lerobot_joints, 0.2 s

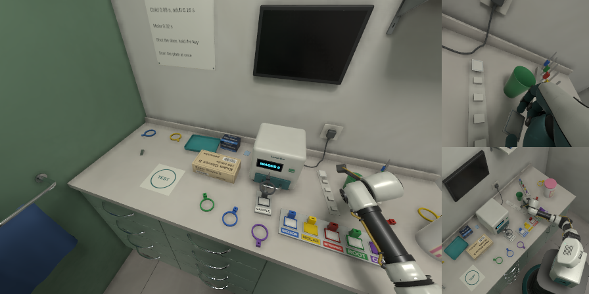R joints 7 42 96 15 -74 53, 467 -519 83, 8 3 -100, 69 -73 3, 22, tips 17 21 107, 17 72 108, 7 44 66, -10 41 59, -22 41 54. Torso joints 456. Base. Camera 76 -8 669, 77 -2 -64, -3 -100 0
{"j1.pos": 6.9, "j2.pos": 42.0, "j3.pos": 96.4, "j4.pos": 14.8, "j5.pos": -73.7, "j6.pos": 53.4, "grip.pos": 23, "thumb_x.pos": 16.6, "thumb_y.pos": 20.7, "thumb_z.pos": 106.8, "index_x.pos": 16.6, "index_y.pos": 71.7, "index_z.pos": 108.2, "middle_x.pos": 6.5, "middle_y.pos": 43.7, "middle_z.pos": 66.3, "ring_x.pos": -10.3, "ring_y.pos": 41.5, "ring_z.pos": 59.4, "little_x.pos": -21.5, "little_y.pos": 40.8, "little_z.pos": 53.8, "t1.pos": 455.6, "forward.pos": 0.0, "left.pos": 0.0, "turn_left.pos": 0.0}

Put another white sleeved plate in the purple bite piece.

{"j1.pos": -3.6, "j2.pos": 46.9, "j3.pos": 104.5, "j4.pos": 10.5, "j5.pos": -80.2, "j6.pos": 73.5, "grip.pos": 7, "thumb_x.pos": 16.3, "thumb_y.pos": 23.8, "thumb_z.pos": 105.6, "index_x.pos": 17.5, "index_y.pos": 67.8, "index_z.pos": 106.5, "middle_x.pos": 6.5, "middle_y.pos": 43.7, "middle_z.pos": 66.3, "ring_x.pos": -10.5, "ring_y.pos": 41.7, "ring_z.pos": 59.1, "little_x.pos": -20.7, "little_y.pos": 39.9, "little_z.pos": 54.6, "t1.pos": 455.6, "forward.pos": 0.1, "left.pos": 0.0, "turn_left.pos": 0.0}
